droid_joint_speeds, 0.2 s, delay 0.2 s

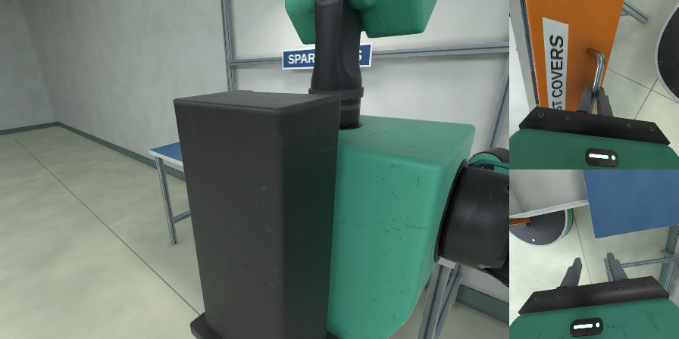R joints 75 46 -81 120 80 -94 -16, 481 -174 877, -1 0 -100, 100 -1 -1, 50. L joints 19 44 -124 132 -57 -107 19, 177 186 684, 82 1 -58, -58 0 -82, 12. Torso joints 581. Base. Camera -323 -200 1332, 66 66 -36, 69 -72 -5

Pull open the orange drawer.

[0.00, 0.00, 0.00, 0.00, 0.00, 0.00, 0.00, 0.55, 0.00, 0.00, 0.00, 0.00, 0.00, 0.00, 0.00, 0.71, 0.000, 0.000, 0.000, 0.00]
